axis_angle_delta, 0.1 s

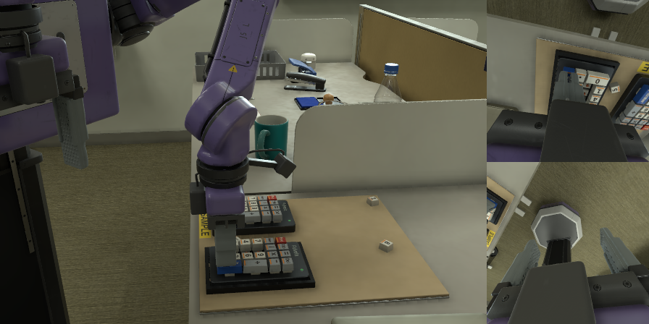R 386 -175 271, 0 0 -100, 0 -100 0, 94. L 435 67 57, 0 1 -100, -65 76 0, 4. Base. Camera 794 -404 466, -52 75 -40, 82 57 -1

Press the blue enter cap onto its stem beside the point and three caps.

right position: 0.0 0.0 0.0
left position: 0.0 0.1 -0.1; gripper: 0.7
base: 0.0 0.0 0.0
